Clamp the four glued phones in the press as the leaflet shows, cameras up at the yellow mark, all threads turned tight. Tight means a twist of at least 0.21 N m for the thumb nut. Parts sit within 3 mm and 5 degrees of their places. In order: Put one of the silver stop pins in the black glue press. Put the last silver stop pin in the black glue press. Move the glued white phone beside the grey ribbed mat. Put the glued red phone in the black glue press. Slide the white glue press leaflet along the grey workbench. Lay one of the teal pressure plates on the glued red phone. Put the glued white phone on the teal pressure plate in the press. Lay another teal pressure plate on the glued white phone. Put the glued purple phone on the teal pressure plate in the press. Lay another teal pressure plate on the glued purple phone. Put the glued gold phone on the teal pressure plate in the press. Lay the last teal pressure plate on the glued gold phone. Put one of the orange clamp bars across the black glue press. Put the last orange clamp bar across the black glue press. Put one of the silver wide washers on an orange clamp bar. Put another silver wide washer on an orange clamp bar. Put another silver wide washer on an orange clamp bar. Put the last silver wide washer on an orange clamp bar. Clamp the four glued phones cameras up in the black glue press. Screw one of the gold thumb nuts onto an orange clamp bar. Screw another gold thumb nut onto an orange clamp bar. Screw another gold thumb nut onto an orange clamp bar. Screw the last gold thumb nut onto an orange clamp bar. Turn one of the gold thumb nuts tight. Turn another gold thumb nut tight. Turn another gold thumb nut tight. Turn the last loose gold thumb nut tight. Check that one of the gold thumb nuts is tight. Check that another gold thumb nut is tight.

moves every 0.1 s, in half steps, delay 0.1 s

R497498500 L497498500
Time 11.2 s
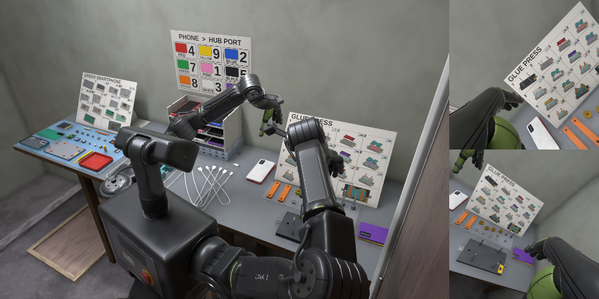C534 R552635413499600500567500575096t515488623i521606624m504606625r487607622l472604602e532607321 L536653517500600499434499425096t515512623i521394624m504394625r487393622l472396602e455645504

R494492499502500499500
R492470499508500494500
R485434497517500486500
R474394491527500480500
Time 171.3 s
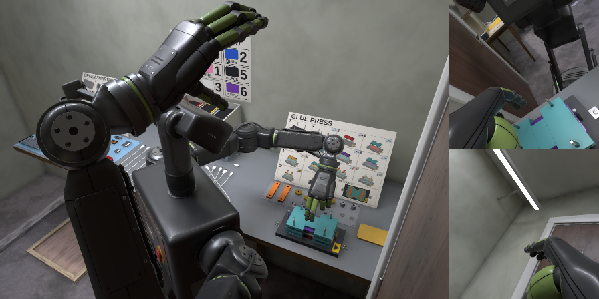C534 R501536357572539557533408522096t515488623i521606624m504606625r487607622l472604602e482601287 L566694452500600500548500588085t515503624i524403626m506403626r491460566l479461560e512648494

hold
L498498501
hold
hold
hold
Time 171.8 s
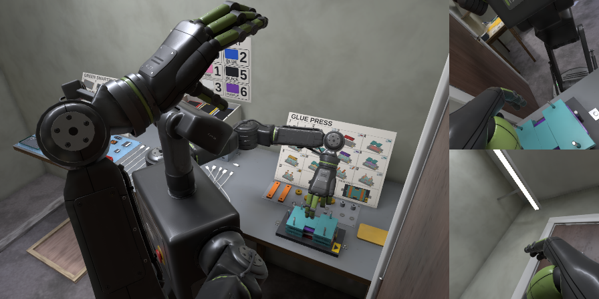C534 R501536357572539557533408522096t515488623i521606624m504606625r487607622l472604602e482601287 L566693452500600500547500588085t515503624i524403626m506403626r491460566l479461560e512647494

hold
L498500504
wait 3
B501498498
B503489489
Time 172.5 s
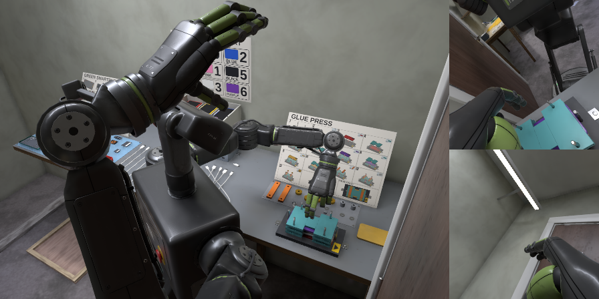C534 R501536357572539557533408522096t515488623i521606624m504606625r487607622l472604602e482601287 L566693452500600500547500588085t515503624i524403626m506403626r491460566l479461560e512647494

B507476475
B510465464
B511461461
B509466466
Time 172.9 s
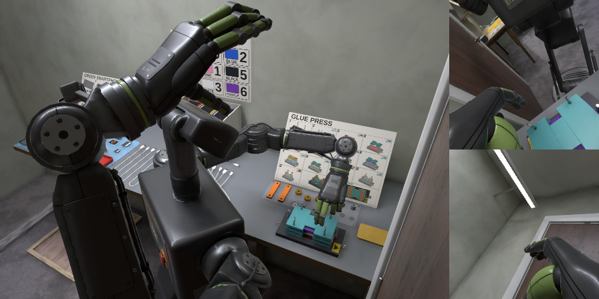C534 R505536347576539551534408519096t515488623i521606624m504606625r487607622l472604602e481602276 L578693436500600499554500584085t515503624i524403626m506403626r491460566l479461560e531647479

B506479478
hold
L484494521499500498500
L489496515
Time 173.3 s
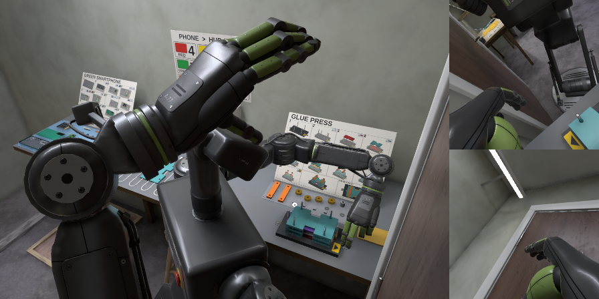C534 R509536337579539547536408517096t515488623i521606624m504606625r487607622l472604602e479600273 L587693423500600500559500581085t515503624i524403626m506403626r491460566l479461560e537647474

hold
hold
hold
hold
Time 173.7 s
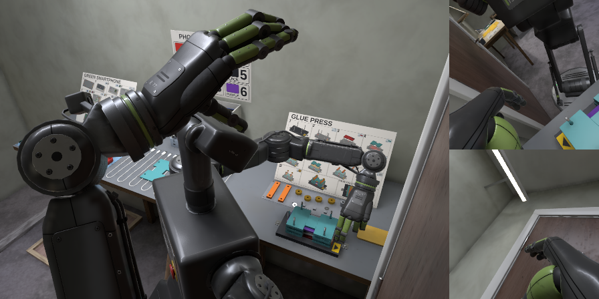C534 R508536339579540547536408517096t515488623i521606624m504606625r487607622l472604602e480601272 L586693424500600500559500581085t515503624i524403626m506403626r491460566l479461560e537647473

hold
hold
hold
R500498500 L500476500500498500500
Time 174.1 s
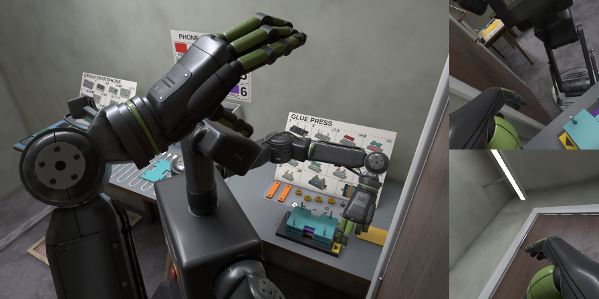C534 R508536339579539547536408517096t515488623i521606624m504606625r487607622l472604602e480601272 L586693424500600500559500581085t515503624i524403626m506403626r491460566l479461560e537647473

L504458499500490500500
L515466506500464500500
L526492515500438500500
L531512521497422500500e473506549
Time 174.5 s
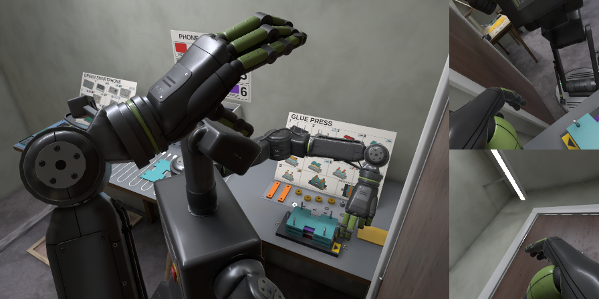C534 R509536338579539547536408517096t515488623i521606624m504606625r487607622l472604602e480601272 L588687425500600501543500590085t515503624i524403626m506403626r491460566l479461560e535645477

L535524523497416500500e461506553
L535528523499414498500e461506551
L537528519499414498500e463506544
L537534519499414498500e468502537
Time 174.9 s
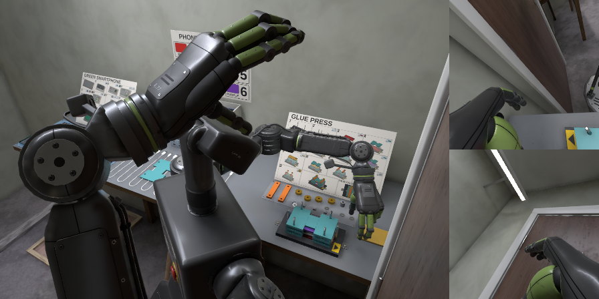C534 R509536339579540547536408517096t515488623i521606624m504606625r487607622l472604602e480601272 L596692429499600500482500598085t515504624i524403626m506403626r491460566l479461560e528646487

L537530519499414498500e476486528
L534530519499416498500
L534526519499418496500
L534526519500420497500
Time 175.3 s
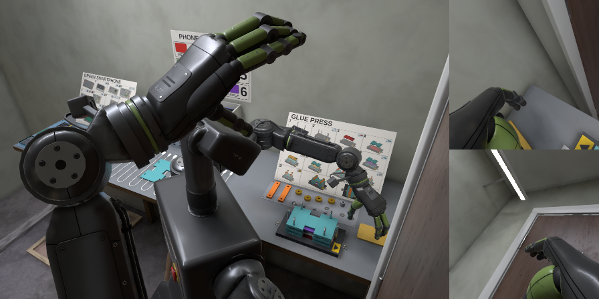C534 R508536338579539547536408517096t515488623i521606624m504606625r487607622l472604602e480601272 L604699433500600499427500569085t515504624i524403626m506403626r491460566l479461560e525642491

R498500501 L533528517500420497500e511500491
L533528517500418497500e520514480
L537530519500416497500e530510467
L538530520502414499500
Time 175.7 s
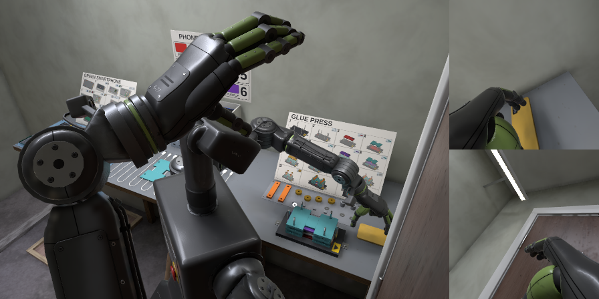C534 R508536338579539547536408517096t515488623i521606624m504606625r487607622l472604602e480601272 L611705437501600499401501515085t515504624i524403626m506403626r491460566l479461560e528643487

L537528519502414499500
L537530519502412499500
L537530519502412499500e547526416
L535528517502418499500e548520405
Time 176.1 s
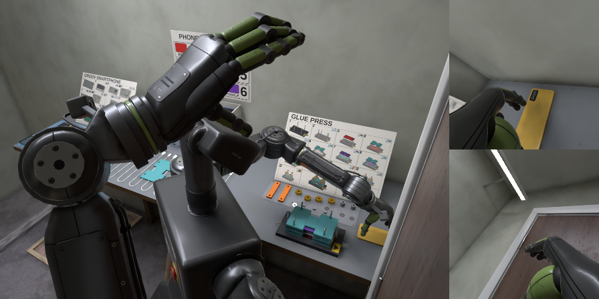C534 R508536338579540547536408517096t515488623i521606624m504606625r487607622l472604602e480601272 L619712441502600500412501453085t515504624i524403626m506403626r491460566l479461560e538648472

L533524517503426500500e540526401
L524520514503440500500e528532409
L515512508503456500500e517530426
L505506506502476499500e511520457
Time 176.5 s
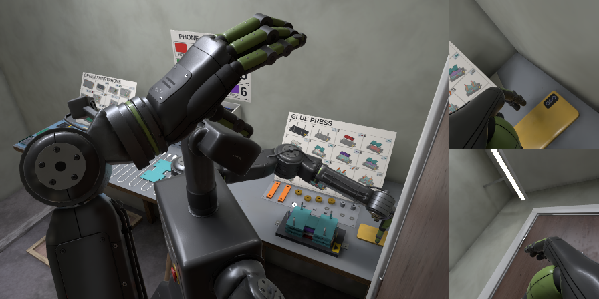C534 R509536338579540547536408517096t515488623i521606624m504606625r487607622l472604602e480601272 L626717444501600501445502416085t515504624i524403626m506403626r491460566l479461560e544653454

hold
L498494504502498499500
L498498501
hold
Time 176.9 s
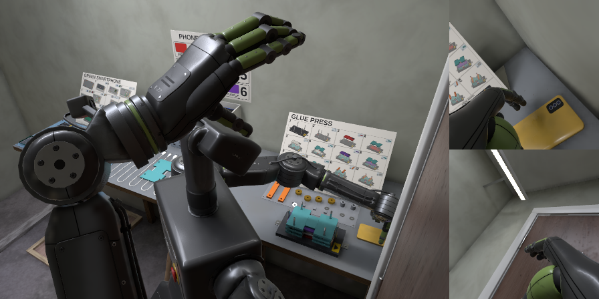C534 R508536338579540547536408517096t515488623i521606624m504606625r487607622l472604602e480601272 L626717445502600502452502413085t515504624i524403626m506403626r491460566l479461560e544655452

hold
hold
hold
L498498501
